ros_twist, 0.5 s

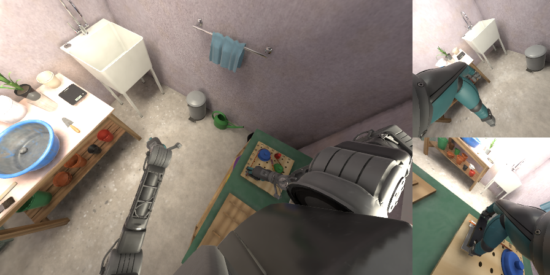R 67 -329 74, 3 -7 -100, 96 27 1, 82, tips 17 0 125, 23 97 127, 6 96 125, -10 43 56. L 508 -4 281, 0 0 -100, -100 0 0, 96, tips 15 12 123, 21 -106 124, 4 -106 125, -13 -107 122. Base. Camera 202 -37 973, 27 -24 -93, -67 -74 0

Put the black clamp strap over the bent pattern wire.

right_twist: {linear: {x: -0.001, y: 0.000, z: -0.020}, angular: {x: 0.01, y: 0.01, z: 0.00}}
right_gripper: {position: 0.067}
right_thumb: {thumb_x: -0.003, thumb_y: -0.002, thumb_z: 0.000}
right_index: {index_x: 0.000, index_y: 0.000, index_z: 0.000}
right_middle: {middle_x: 0.000, middle_y: 0.000, middle_z: 0.000}
right_ring: {ring_x: 0.000, ring_y: 0.000, ring_z: 0.000}
left_twist: {linear: {x: 0.000, y: 0.000, z: 0.000}, angular: {x: 0.00, y: 0.00, z: 0.00}}
left_gripper: {position: 0.096}
left_thumb: {thumb_x: 0.000, thumb_y: 0.000, thumb_z: 0.000}
left_index: {index_x: 0.000, index_y: 0.000, index_z: 0.000}
left_middle: {middle_x: 0.000, middle_y: 0.000, middle_z: 0.000}
left_ring: {ring_x: 0.000, ring_y: 0.000, ring_z: 0.000}
cmd_vel: {linear: {x: 0.000, y: 0.000}, angular: {z: 0.000}}
